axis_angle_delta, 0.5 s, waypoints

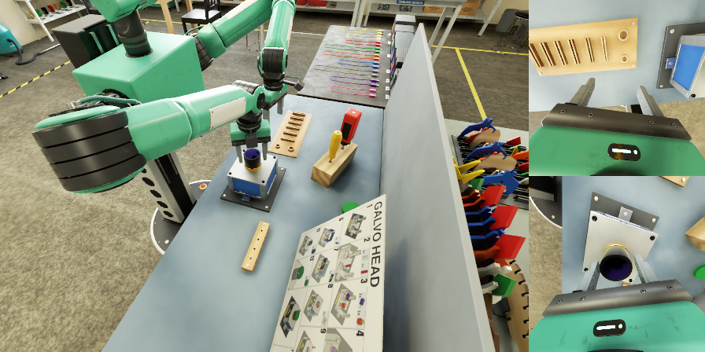R 439 -93 137, 0 0 -100, 89 46 0, 65. L 434 137 131, 0 -1 -100, -26 -96 1, 80. Base. Camera 669 -586 666, -24 61 -75, 94 33 -3

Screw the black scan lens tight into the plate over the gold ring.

right position: 0.0 0.0 0.0; rotation: 0.00 0.00 1.00 60.0
left position: 0.0 0.0 0.0
